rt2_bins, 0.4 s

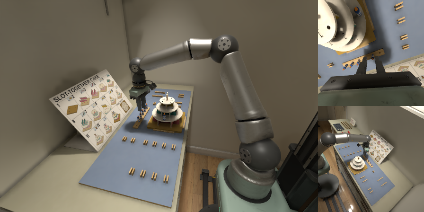R 536 -216 117, 1 -2 -100, 31 95 -1, 24. Base. Camera 275 419 518, 22 -84 -50, -97 -23 -3

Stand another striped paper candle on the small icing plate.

0 148 125 108 131 131 179 200 128 128 128
